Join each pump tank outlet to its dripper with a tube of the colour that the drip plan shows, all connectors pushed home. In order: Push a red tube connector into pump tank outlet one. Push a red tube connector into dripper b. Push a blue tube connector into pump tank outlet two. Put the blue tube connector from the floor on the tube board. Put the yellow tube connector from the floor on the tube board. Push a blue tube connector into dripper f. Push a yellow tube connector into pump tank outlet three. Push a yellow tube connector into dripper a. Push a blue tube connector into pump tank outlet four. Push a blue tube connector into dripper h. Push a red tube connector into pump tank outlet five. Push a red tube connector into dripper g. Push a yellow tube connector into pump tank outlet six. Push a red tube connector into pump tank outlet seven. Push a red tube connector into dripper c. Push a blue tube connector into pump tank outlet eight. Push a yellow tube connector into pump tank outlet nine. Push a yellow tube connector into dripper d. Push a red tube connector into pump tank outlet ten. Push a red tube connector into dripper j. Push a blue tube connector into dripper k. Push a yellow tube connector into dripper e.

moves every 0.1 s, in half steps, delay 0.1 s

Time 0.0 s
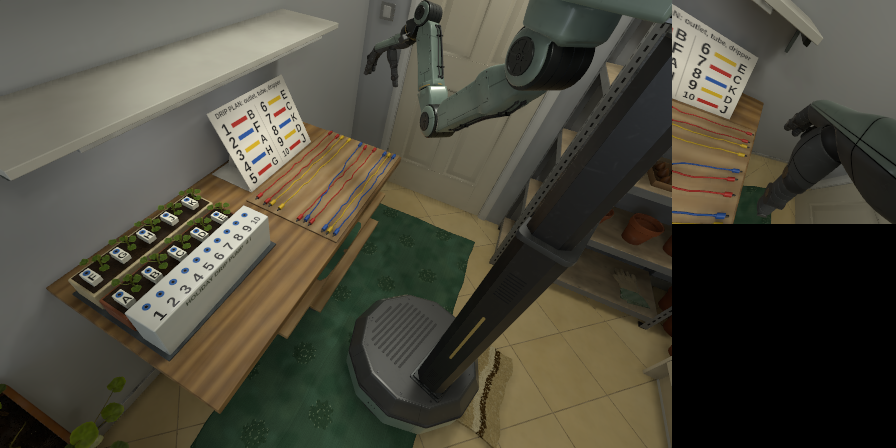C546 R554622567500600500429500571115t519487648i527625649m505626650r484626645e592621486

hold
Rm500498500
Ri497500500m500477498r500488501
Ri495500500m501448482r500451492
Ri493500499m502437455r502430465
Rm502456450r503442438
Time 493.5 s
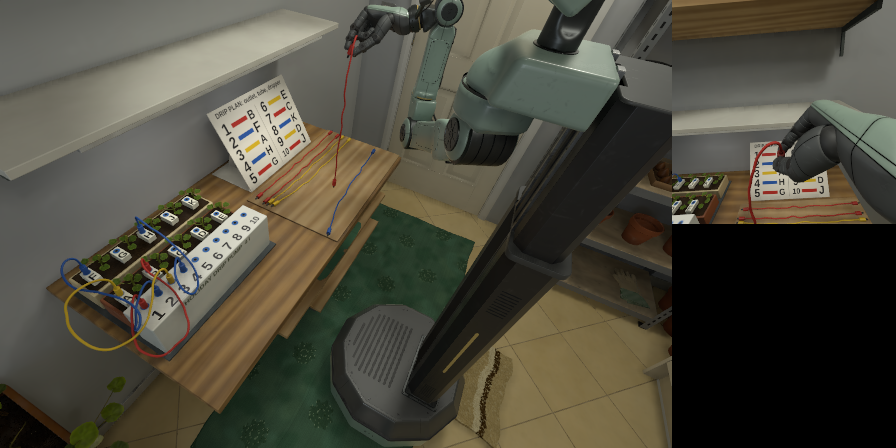C546 R519577497436570468435473571000t520543649i521570650m509554575r486551568e578634486

hold
hold
hold
hold
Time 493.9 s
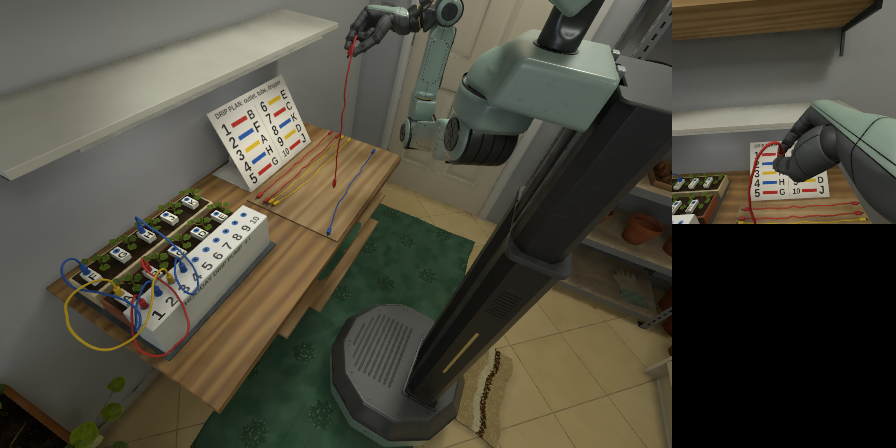C546 R519577497436570468435473571000t520543649i521570650m509554575r486551568e578634486

hold
hold
hold
hold
B496500500
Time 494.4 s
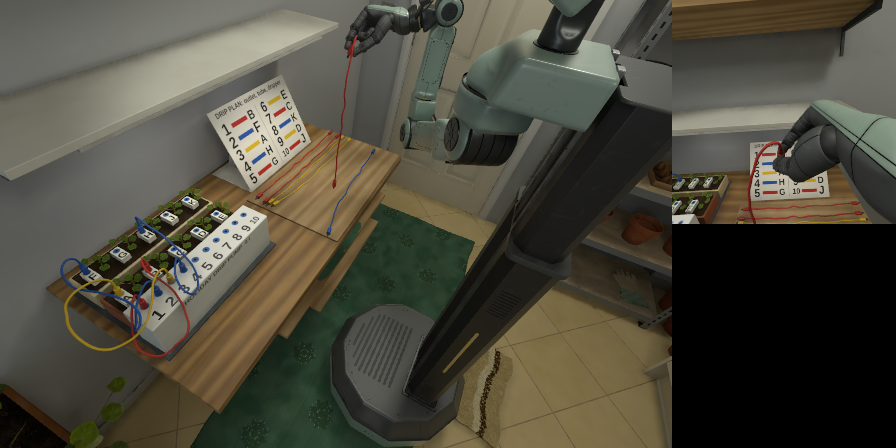C546 R519577497436570468435473571000t520543649i521570650m509554575r486551568e578634486

B485500500
B471500500
B460500500
B453500500
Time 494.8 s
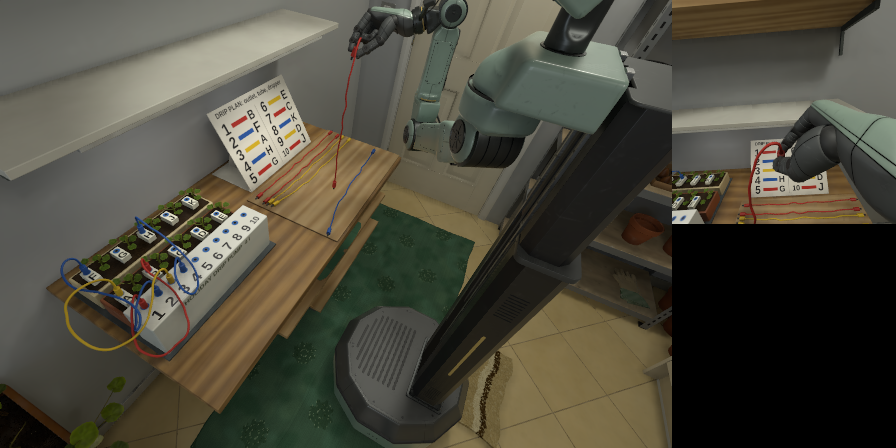C546 R526578493436570467435473571000t520543649i521570650m509554575r486551568e588634481

B451500500
B455500500
B464500500
B476500500
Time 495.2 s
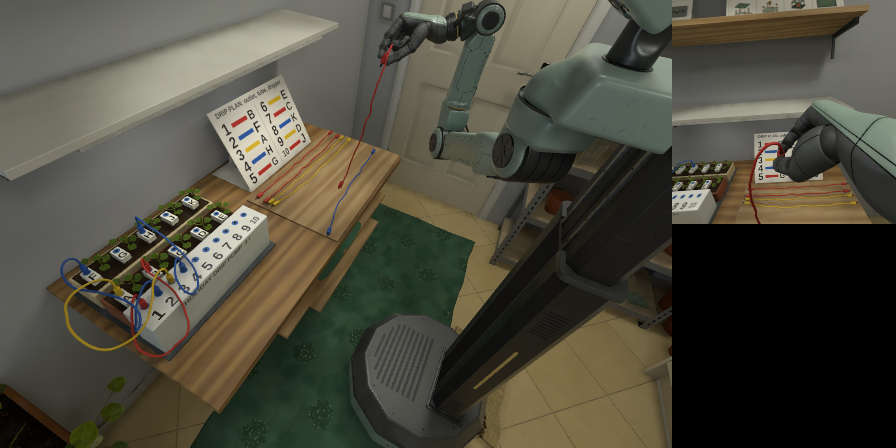C546 R545577483436569468435473571000t520543649i521570650m509554575r486551568e605634471

B489500500
hold
hold
hold
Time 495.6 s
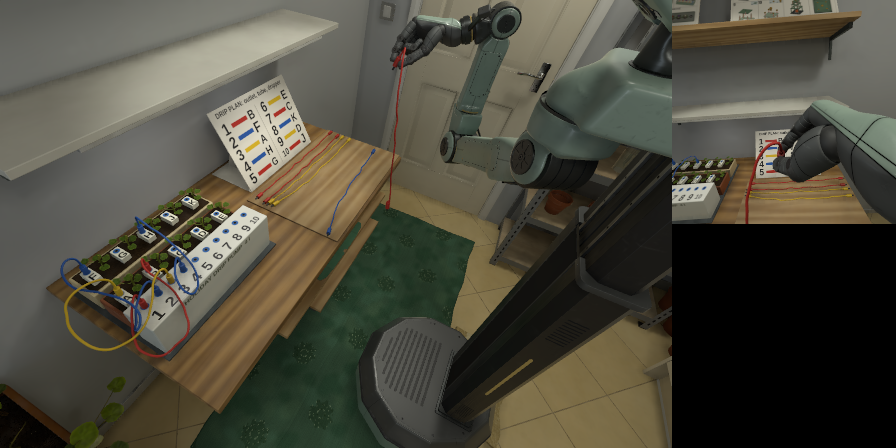C546 R549577481436570468435473571000t520543649i521570650m509554575r486551568e608634470

hold
hold
hold
hold
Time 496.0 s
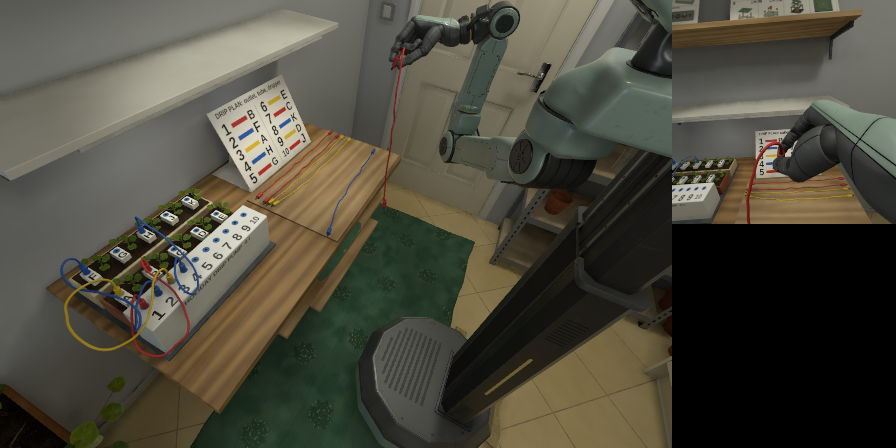C546 R549577481436570468435473571000t520543649i521570650m509554575r486551568e608634470

hold
hold
hold
hold
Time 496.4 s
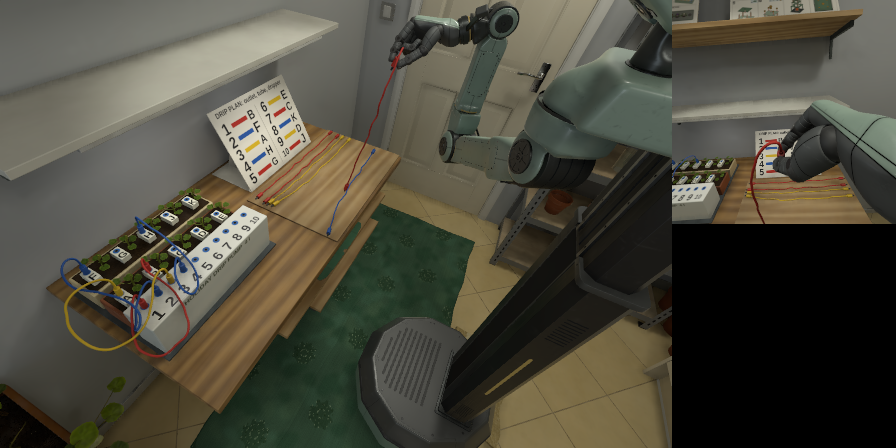C546 R549577481436570468435473571000t520543649i521570650m509554575r486551568e608634470

hold
hold
hold
hold
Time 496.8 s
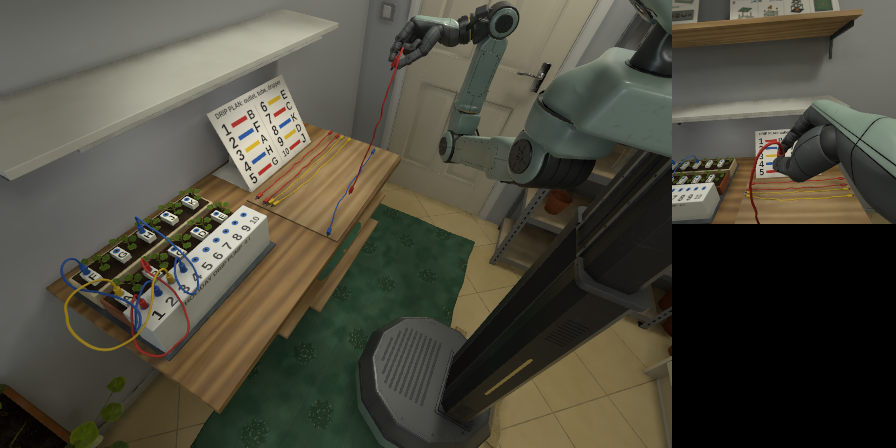C546 R549577481436570468435473571000t520543649i521570650m509554575r486551568e608634470

hold
hold
hold
R495500495
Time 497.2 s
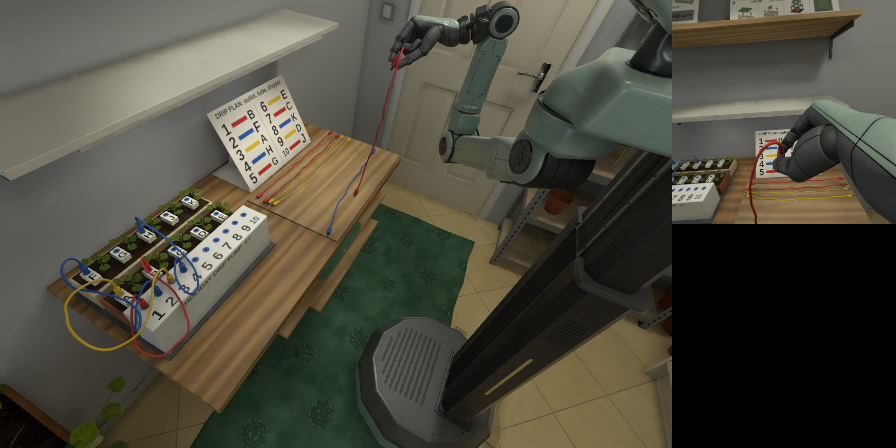C546 R549577481436570468435473571000t520543649i521570650m509554575r486551568e608634470

R471500469500498502500
R444500440499498504500
R429500425497496505500
R426500422497492505500
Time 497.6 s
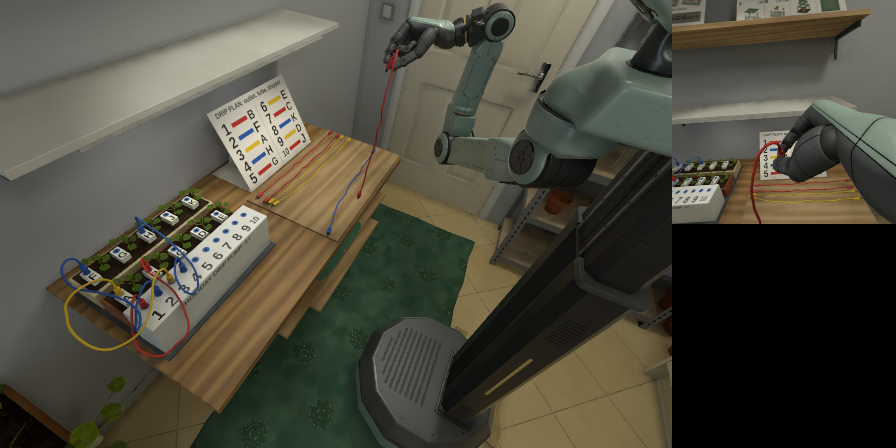C546 R540577472435568466435472570000t520543649i521570650m509554575r486551568e598636468

R430500421495492507500
R434500420495492507500
R438500417495490507500
R440500417493488506500
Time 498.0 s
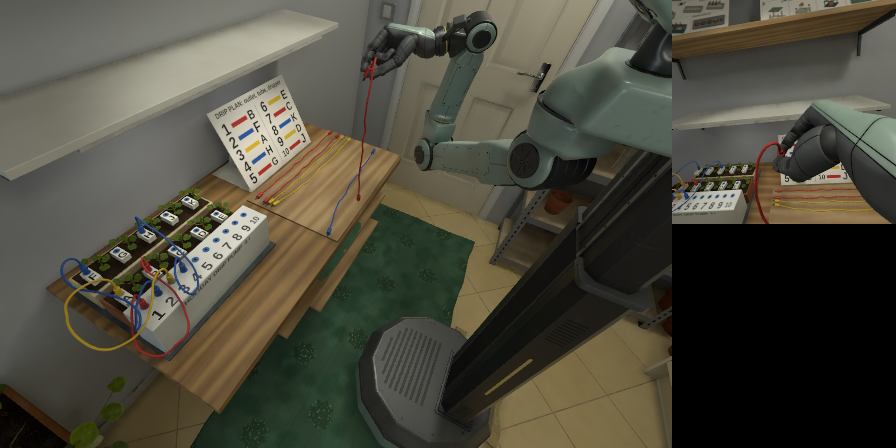C546 R525577454434564460432471567000t520543649i521570650m509554575r486551568e582639462

R441500414491488506500
R445500413491488506500
R452502410491486504500
R456502407491486504500
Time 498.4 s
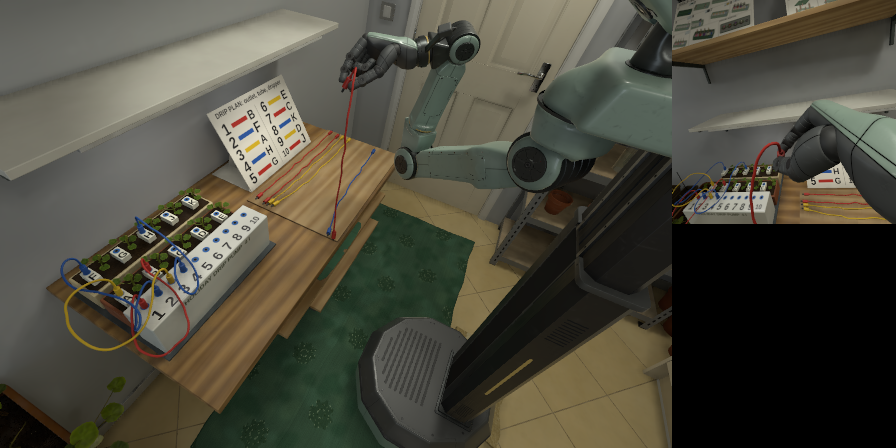C546 R512577435436558450427472562000t520543649i521570650m509554575r486551568e566641453

R463500403488482502500
R469500402487478499500
R477500403485474495500
R483500401484472493500
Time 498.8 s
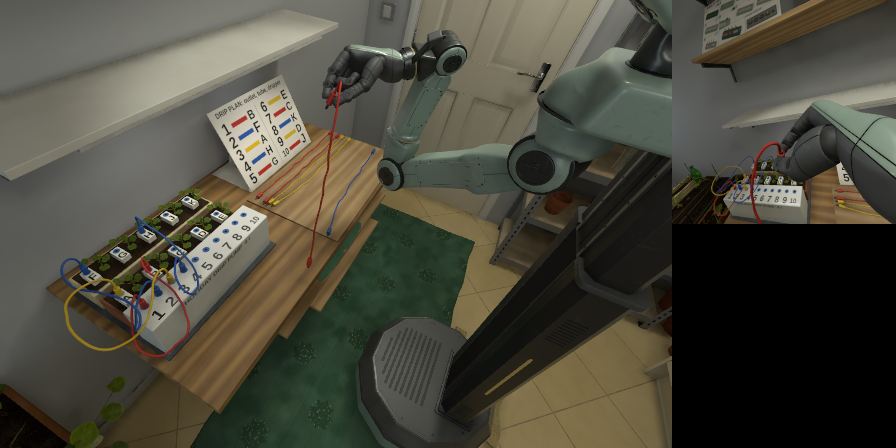C546 R504577412444553436418477553000t520543649i521570650m509554575r486551568e554643442

R491500400484472493500
R497502398486472493500
R499502398486472493500
R499504400486472491500
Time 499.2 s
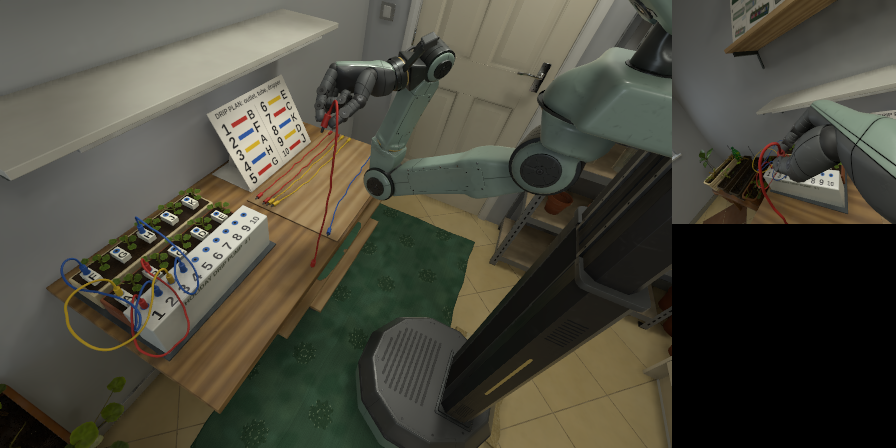C546 R503577389462548421408487536000t520543649i521570650m509554575r486551568e544643430

R498518404489474488500
R498538415491478488500
R498568443495484487500
R498592472499492486500
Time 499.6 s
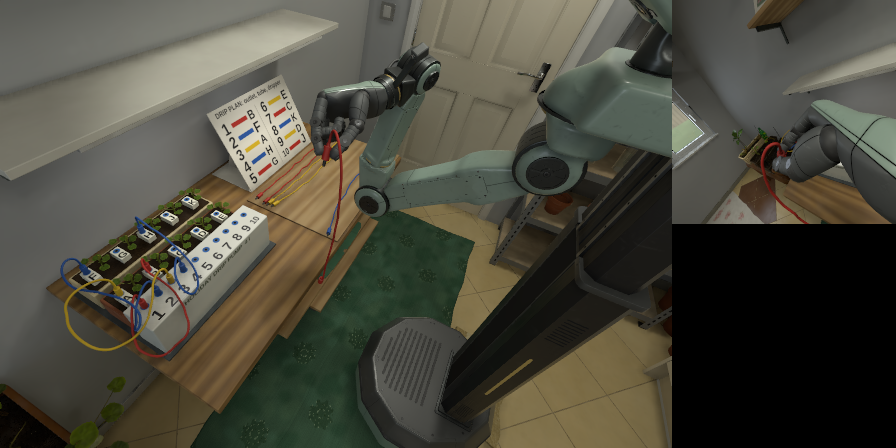C546 R503584368482543412402498519000t520543649i521570650m509554575r486551568e543651415

R500602492501496487500
R500600500506498489500
R500592500516496499500
R500580498524494505500
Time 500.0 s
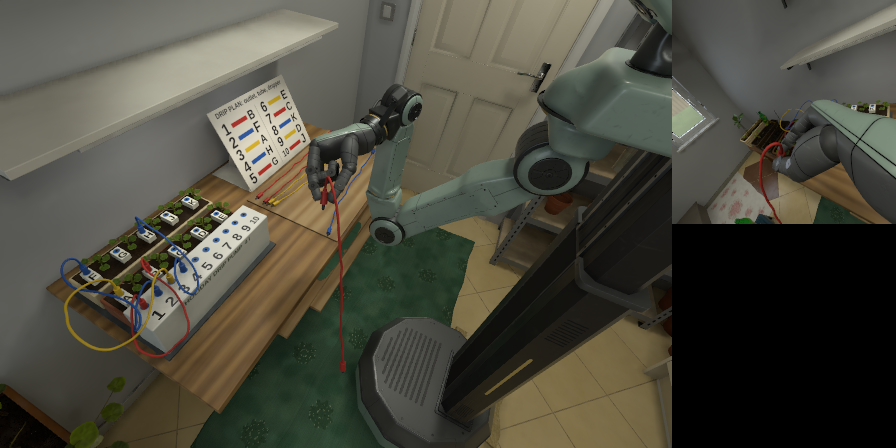C546 R503606366489547413401506515000t520543649i521570650m509554575r486551568e557666406

R500562498512502498500
R498552500499510486500
R492558502498516482500
R484568499503520483500
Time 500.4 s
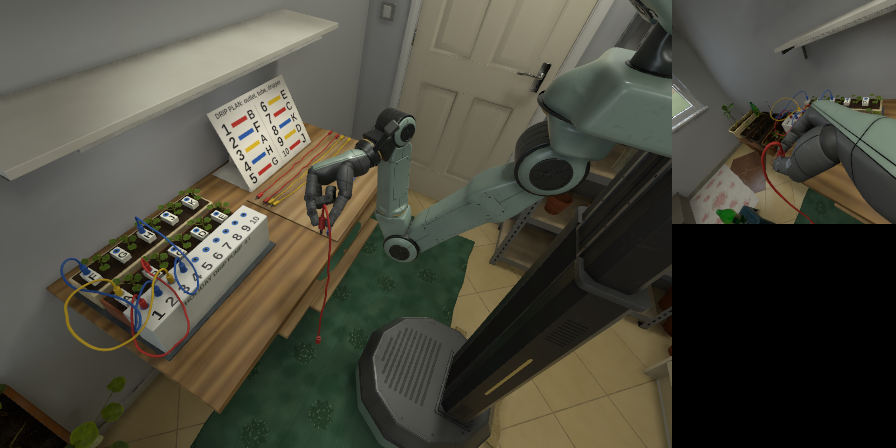C546 R503620366489553416402510518000t520543649i521570650m509554575r486551568e566673400

R473566498512524487500
R462558496518528490500
R460544494521530494500
R462528494524530499500
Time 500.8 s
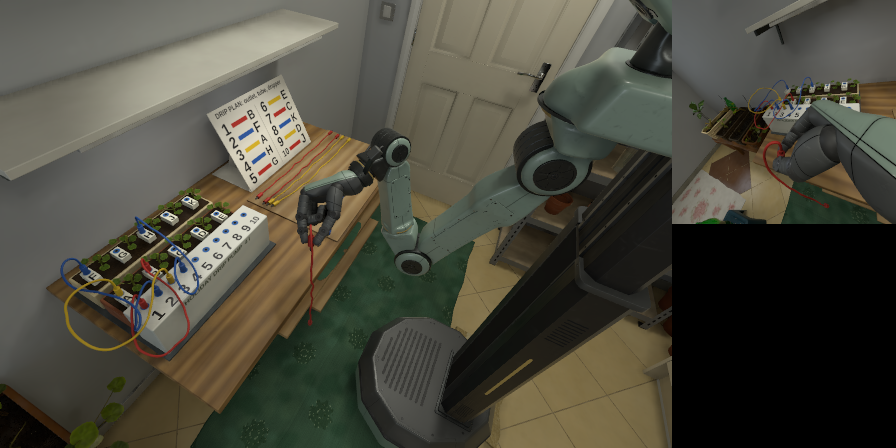C546 R496635366480562424409516538000t520543649i521570650m509554575r486551568e571676391

R466518493527528501500
R466512493527528501500
R464510493524528499500
R460508494524530497500
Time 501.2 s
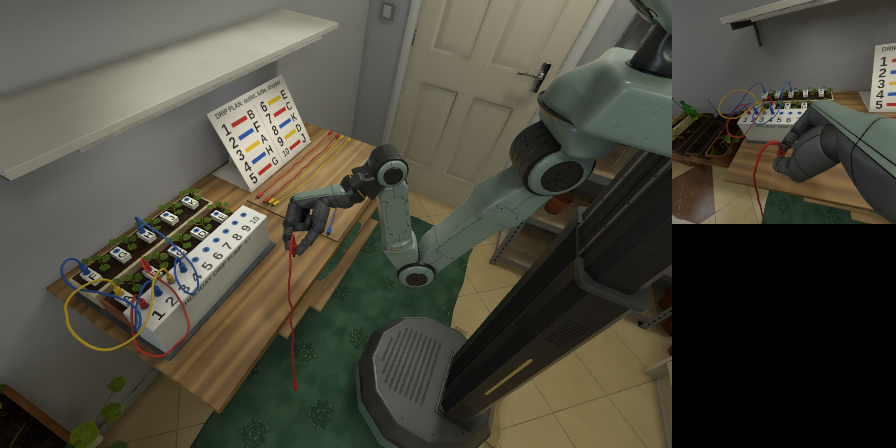C546 R487640365466575443419508558000t520543649i521570650m509554575r486551568e568676381

R454508493525528495500
R443508492525524493500
R423512492517516492500
R407518493509506494500
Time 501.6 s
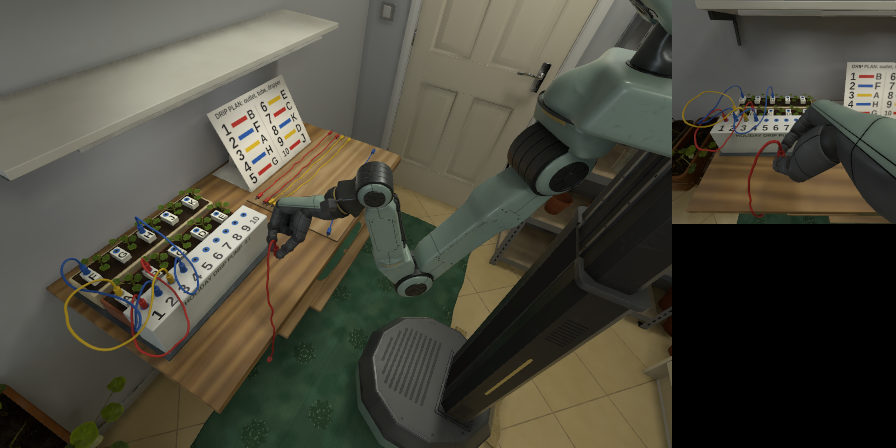C546 R476643365462585464432500573000t520543649i521570650m509554575r486551568e560671373

R402524498
R405526506
R417530513498502502500
R430532519
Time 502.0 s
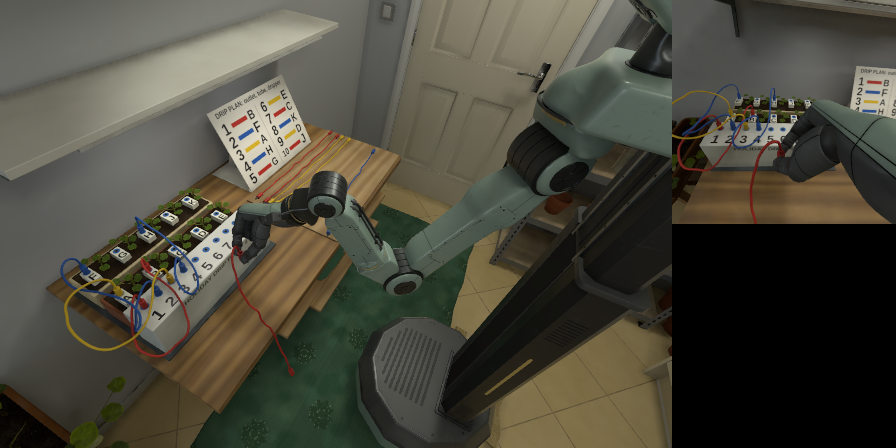C546 R455649365464587467433500574000t520543649i521570650m509554575r486551568e553667373

R460520515
R487504507
hold
hold
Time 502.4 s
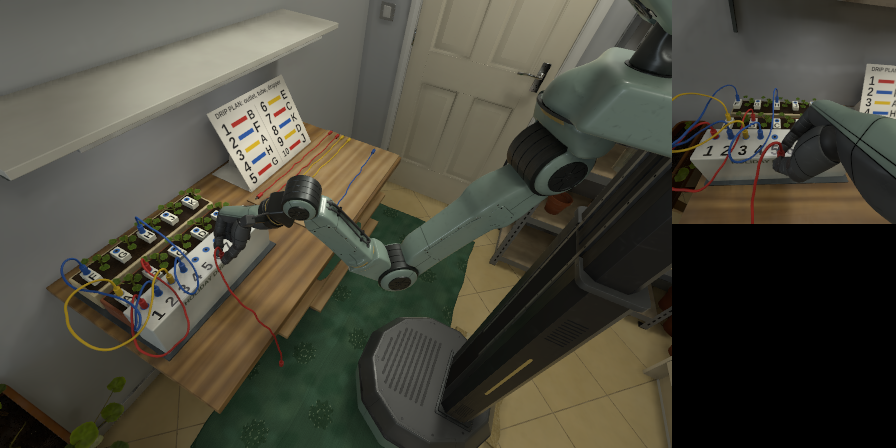C546 R448653368463587467433500574000t520543649i521570650m509554575r486551568e552666374

hold
hold
hold
R498498500
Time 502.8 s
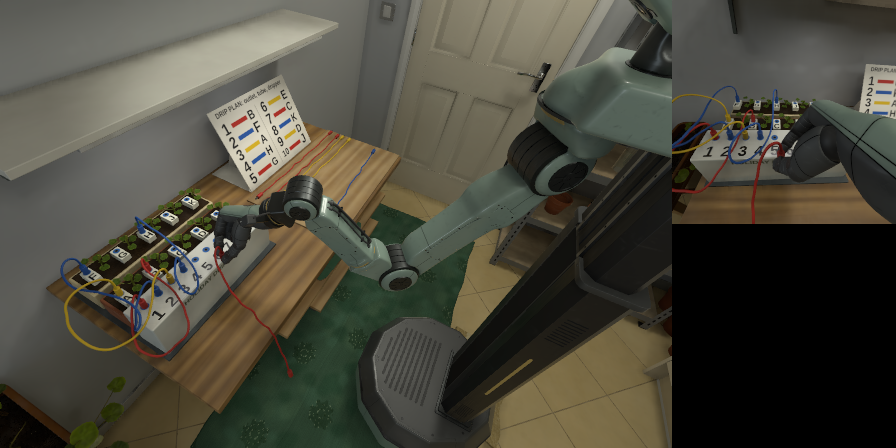C546 R448653368463587467433500574000t520543649i521570650m509554575r486551568e553666374

hold
hold
R500500500
hold
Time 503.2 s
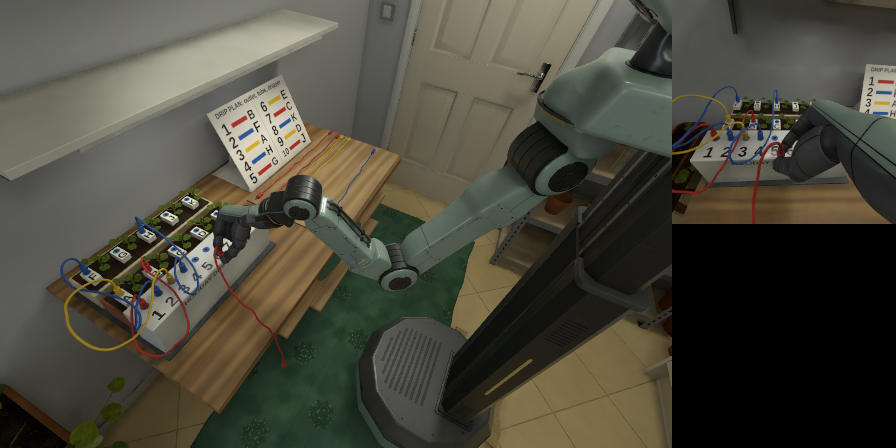C546 R448652368463587467433500574000t520543649i521570650m509554575r486551568e552666374

hold
hold
hold
hold
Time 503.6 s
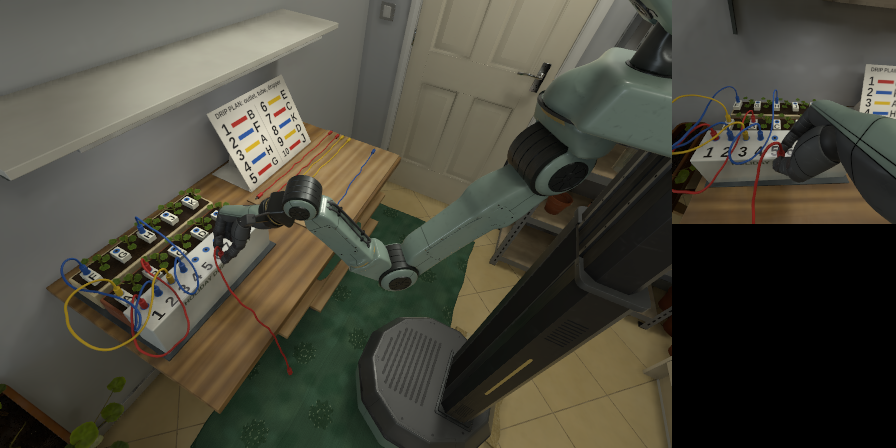C546 R448652368463587467433500574000t520543649i521570650m509554575r486551568e552666374

hold
hold
hold
hold
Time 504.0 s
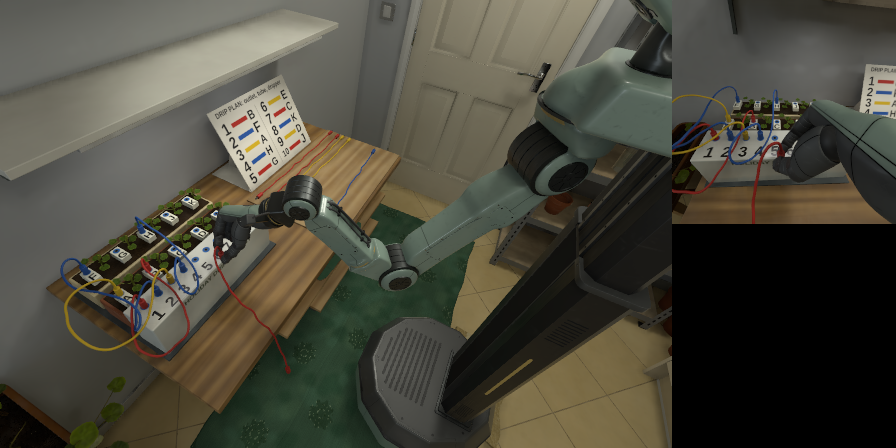C546 R448652368463587467433500574000t520543649i521570650m509554575r486551568e552666374

hold
Rt501513496i502486495
hold
hold
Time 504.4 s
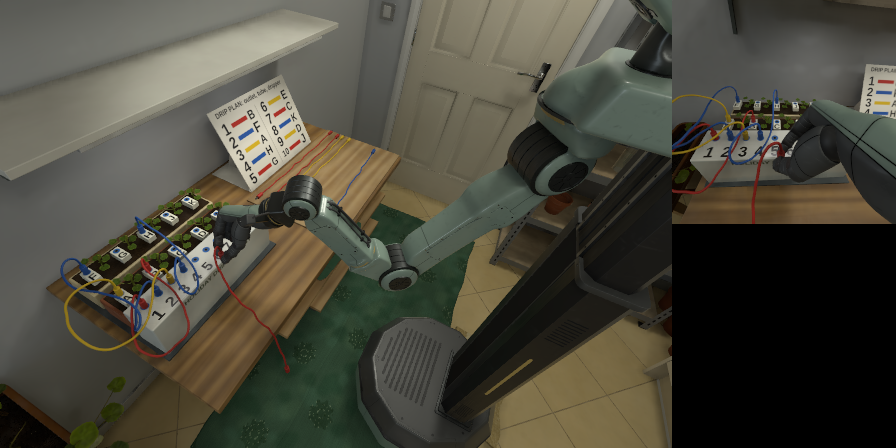C546 R448652368463587467433500574000t519543649i521570650m509554575r486551568e552666374

hold
hold
hold
R474502512498500500500
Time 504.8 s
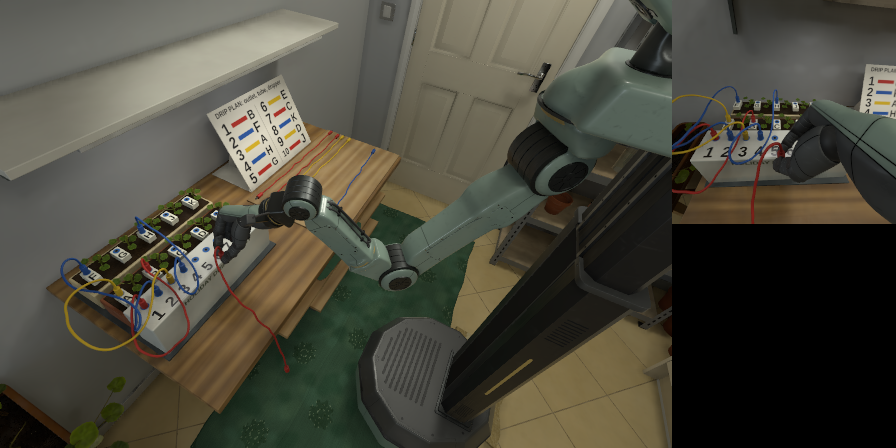C546 R448652368463587467433500574000t519543649i521570650m509554575r486551568e552666374

R445504522496500501500
R434506528496500499500
R436506526496500499500
R442508525496500501500
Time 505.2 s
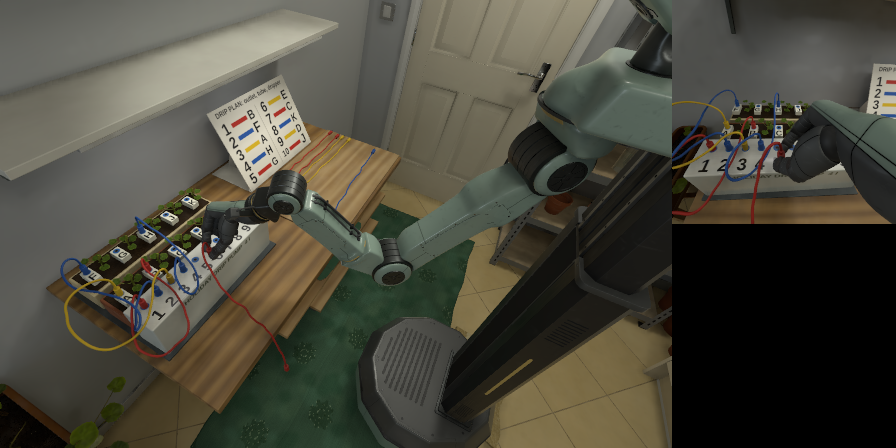C546 R436654372463586464433502574000t519543649i521570650m509554575r486551568e545661378

R449514521496500503500
R466526515
R483536508
R495530503
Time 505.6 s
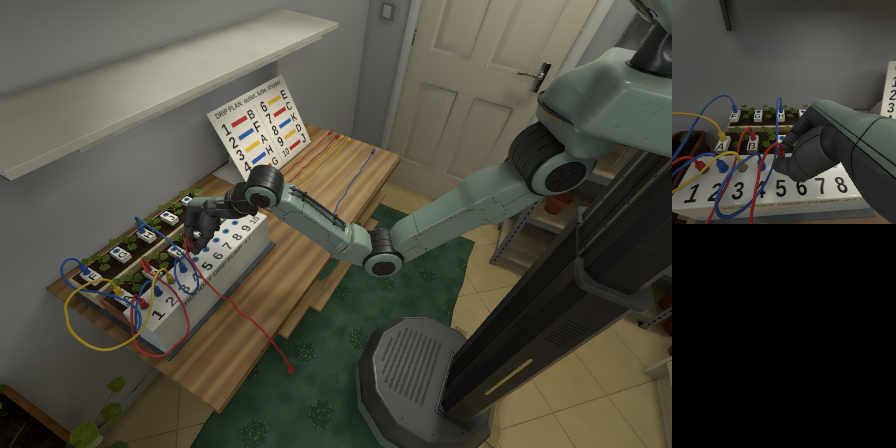C546 R427658376463585462433503574000t519543649i521570650m509554575r486551568e543659380

R500516500t503513495
R500506500
hold
hold
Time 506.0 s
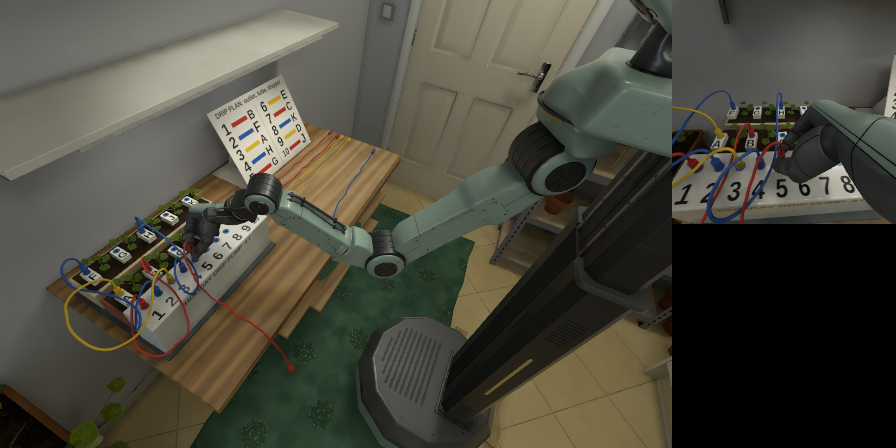C546 R426661376462585463433503574000t520542648i521570650m509554575r486551568e544660380

hold
hold
hold
R502500500
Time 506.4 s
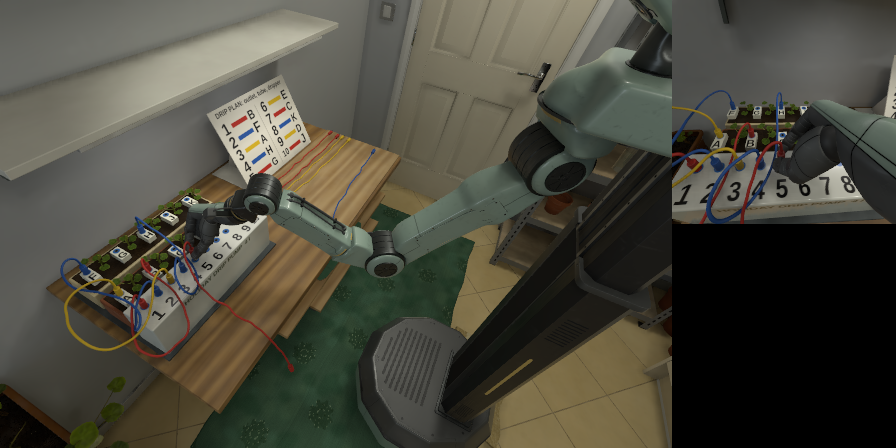C546 R426661376462585463433503574000t520542648i521570650m509554575r486551568e544660380

hold
R502500500498500500500
hold
hold
